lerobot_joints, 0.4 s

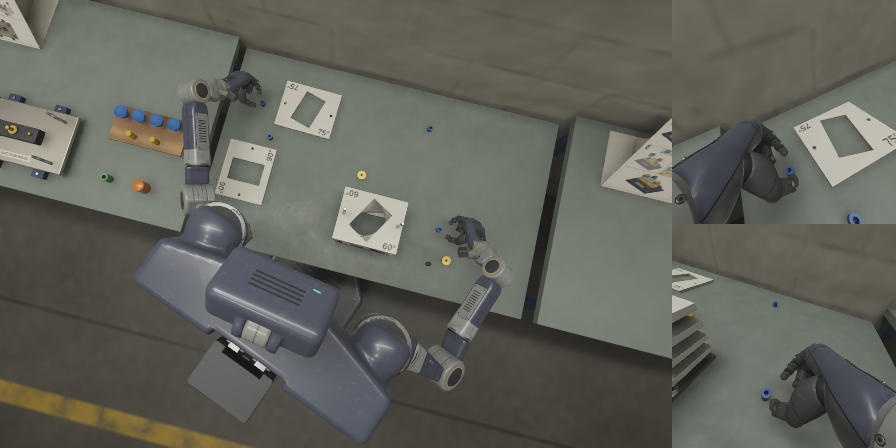R joints 79 49 -82 83 83 -64 -19, 477 -282 62, -15 40 -91, 94 34 0, 19, tips 15 23 124, 15 70 125, 7 43 74, -10 41 66, -22 39 60. L joints 81 42 -46 74 63 -75 -14, 474 489 96, 10 -39 -91, -97 -23 -1, 19, tips 15 -23 125, 16 -70 126, 6 -43 74, -10 -40 67, -22 -39 60. Torso joints 605. Base. Camera 165 -38 1278, 9 6 -99, 57 -82 0
{"right_j1.pos": 78.8, "right_j2.pos": 48.6, "right_j3.pos": -81.8, "right_j4.pos": 82.8, "right_j5.pos": 83.1, "right_j6.pos": -64.2, "right_j7.pos": -19.0, "right_grip.pos": 19, "right_thumb_x.pos": 15.3, "right_thumb_y.pos": 22.8, "right_thumb_z.pos": 124.1, "right_index_x.pos": 15.2, "right_index_y.pos": 69.8, "right_index_z.pos": 125.2, "right_middle_x.pos": 6.7, "right_middle_y.pos": 43.1, "right_middle_z.pos": 73.9, "right_ring_x.pos": -9.9, "right_ring_y.pos": 40.5, "right_ring_z.pos": 65.8, "right_little_x.pos": -21.6, "right_little_y.pos": 39.0, "right_little_z.pos": 59.5, "left_j1.pos": 80.6, "left_j2.pos": 41.9, "left_j3.pos": -46.4, "left_j4.pos": 73.5, "left_j5.pos": 62.9, "left_j6.pos": -74.7, "left_j7.pos": -14.3, "left_grip.pos": 19, "left_thumb_x.pos": 15.2, "left_thumb_y.pos": -23.0, "left_thumb_z.pos": 124.5, "left_index_x.pos": 15.6, "left_index_y.pos": -69.8, "left_index_z.pos": 125.8, "left_middle_x.pos": 6.1, "left_middle_y.pos": -43.3, "left_middle_z.pos": 74.0, "left_ring_x.pos": -9.8, "left_ring_y.pos": -39.9, "left_ring_z.pos": 66.5, "left_little_x.pos": -21.7, "left_little_y.pos": -39.3, "left_little_z.pos": 60.0, "t1.pos": 604.9, "forward.pos": 0.0, "left.pos": 0.0, "turn_left.pos": 0.0}

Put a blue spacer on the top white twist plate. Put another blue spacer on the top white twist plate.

{"right_j1.pos": 78.8, "right_j2.pos": 48.5, "right_j3.pos": -81.8, "right_j4.pos": 82.7, "right_j5.pos": 83.1, "right_j6.pos": -64.2, "right_j7.pos": -19.1, "right_grip.pos": 19, "right_thumb_x.pos": 15.4, "right_thumb_y.pos": 22.9, "right_thumb_z.pos": 124.2, "right_index_x.pos": 15.0, "right_index_y.pos": 69.9, "right_index_z.pos": 125.2, "right_middle_x.pos": 6.6, "right_middle_y.pos": 43.1, "right_middle_z.pos": 74.0, "right_ring_x.pos": -9.9, "right_ring_y.pos": 40.5, "right_ring_z.pos": 65.9, "right_little_x.pos": -21.3, "right_little_y.pos": 39.1, "right_little_z.pos": 59.3, "left_j1.pos": 79.2, "left_j2.pos": 41.5, "left_j3.pos": -45.9, "left_j4.pos": 66.3, "left_j5.pos": 61.8, "left_j6.pos": -67.6, "left_j7.pos": -14.2, "left_grip.pos": 19, "left_thumb_x.pos": 15.3, "left_thumb_y.pos": -23.1, "left_thumb_z.pos": 124.9, "left_index_x.pos": 15.4, "left_index_y.pos": -69.8, "left_index_z.pos": 125.8, "left_middle_x.pos": 6.0, "left_middle_y.pos": -43.5, "left_middle_z.pos": 73.6, "left_ring_x.pos": -9.8, "left_ring_y.pos": -39.9, "left_ring_z.pos": 66.6, "left_little_x.pos": -21.2, "left_little_y.pos": -39.5, "left_little_z.pos": 59.7, "t1.pos": 605.3, "forward.pos": -0.2, "left.pos": -0.1, "turn_left.pos": 0.0}
